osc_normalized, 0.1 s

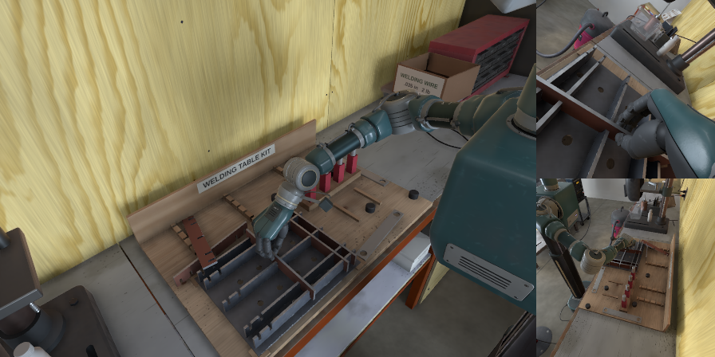R 442 128 73, 0 11 -99, 6 99 11, 0, tips 16 39 124, 24 54 125, 7 54 125, -10 43 56, -22 41 51. Base. Camera 31 489 749, 58 -53 -62, -70 -71 -6

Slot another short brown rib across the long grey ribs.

[-0.005, -0.001, -0.020, 0.000, 0.000, 0.000, 1.00, 0.000, 0.000, 0.000, 0.000, 0.000, 0.000, 0.000, 0.000, 0.000, 0.000, 0.000, 0.000, 0.000, 0.000, 0.000, 0.000, 0.000, 0.000]
